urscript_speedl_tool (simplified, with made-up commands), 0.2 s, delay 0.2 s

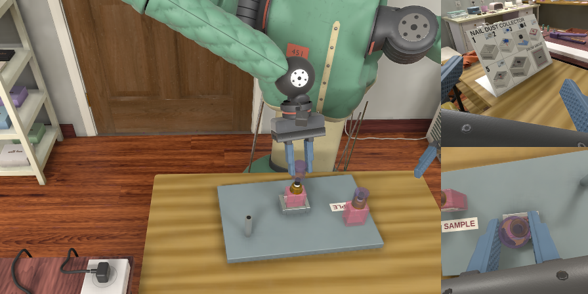R 176 683 670, 10 88 -47, -98 0 -20, 30. L 405 539 499, -67 7 -74, -70 28 66, 110. Camera 841, -1 68 74, 100 1 0

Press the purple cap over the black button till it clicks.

right: speedl(in_tool([-0.036, 0.002, 0.071, 0.00, 0.00, 0.00]), a=5)
right: rq_move(198)
left: speedl(in_tool([-0.003, -0.001, 0.002, 0.00, 0.00, 0.00]), a=5)
left: rq_move(0)
